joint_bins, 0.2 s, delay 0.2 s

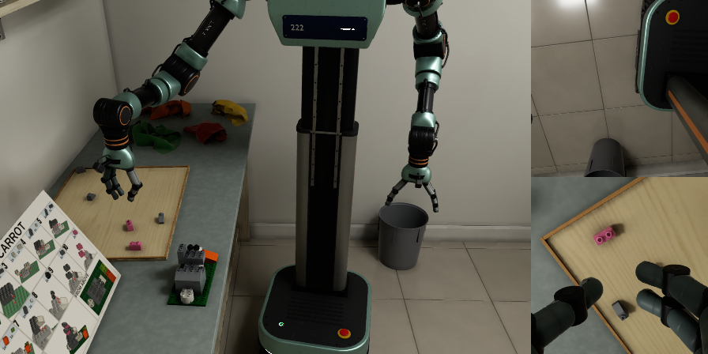R joints 15 34 77 30 -95 97, 476 -482 981, -2 -4 -100, -24 -97 5, 24, tips 0 -21 145, 12 20 147, -12 20 147. L joints -52 13 102 10 -50 93, 66 300 787, 0 0 -100, 0 -100 0, 126, tips 0 75 145, 12 -74 147, -12 -74 147. Torso joints 916. Base. Camera 1544 147 1681, -85 -19 -49, -21 98 -2

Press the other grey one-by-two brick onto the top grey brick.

117 152 123 154 138 138 49 128 128 128 128 128 128 128 128 128 128 128 128 128 128 128 255 128 128 128 128 128 128 128 128 128 128 128 128 128
